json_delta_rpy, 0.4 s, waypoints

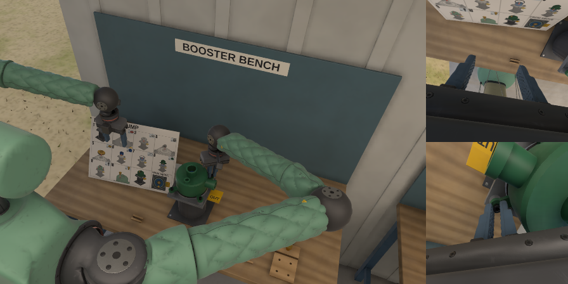R 697 -239 942, -8 7 -99, -64 77 11, 12. L 618 145 1062, 0 0 -100, -1 -100 0, 68. Base. Camera -151 -510 1997, 68 22 -70, 34 -94 4

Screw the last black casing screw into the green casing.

{"right": {"position": {"x": -0.6, "y": 0.3, "z": -0.6}, "rotation": {"roll": -5.1, "pitch": 1.6, "yaw": -50.3}, "grip": 0.00}, "left": {"position": {"x": 0.1, "y": -0.1, "z": -0.1}, "rotation": {"roll": 0.0, "pitch": -0.1, "yaw": 0.0}}}
